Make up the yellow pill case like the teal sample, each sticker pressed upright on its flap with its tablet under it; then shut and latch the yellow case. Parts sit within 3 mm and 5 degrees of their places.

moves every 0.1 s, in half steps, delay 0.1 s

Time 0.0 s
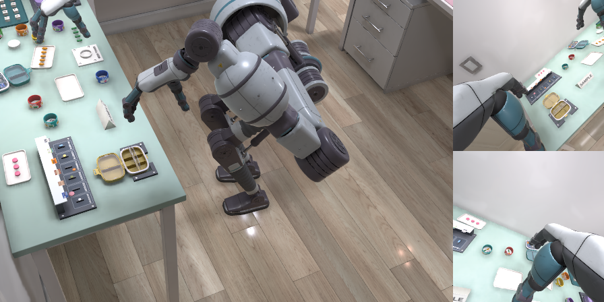C548 R381758593500600500402500478119t521486652i530630654m506630655e387720712 L465746503501600500598499522119t521514652i530370654m506370654e574765485

hold
B500501501
B499504503
B497508506
B496512510
B495516513
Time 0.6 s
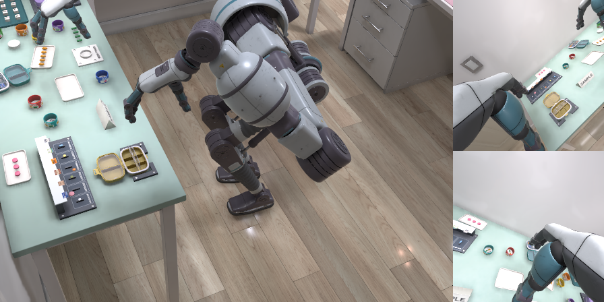C548 R382758590500600500403500477119t521486652i530630654m506630655e388720708 L467746501501600500597499523119t521514652i530370654m506370654e578765483

B494520516
B492524519
B491527522
B490530524
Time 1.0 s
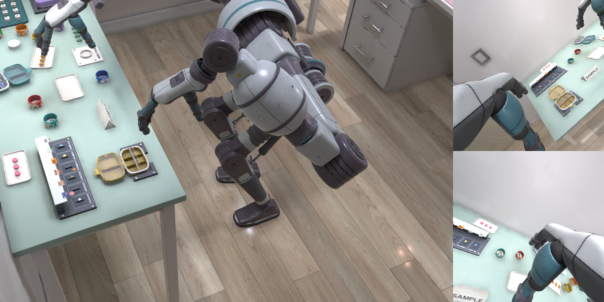C548 R390758575500600500404500472119t521486652i530630654m506630655e390720691 L479746489501600500596499528119t521514652i530370654m506370654e592765477

B489533526
B488535528
B488537530
B487539531
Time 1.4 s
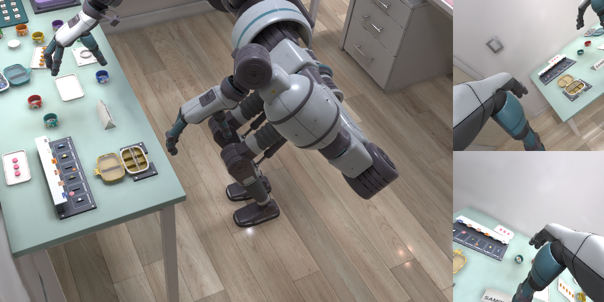C548 R404758552500600500406500465119t521486652i530630654m506630655e395720667 L499746473501600500594499535119t521514652i530370654m506370654e613765470

B487540532
B486540533
B486540533
B486541533
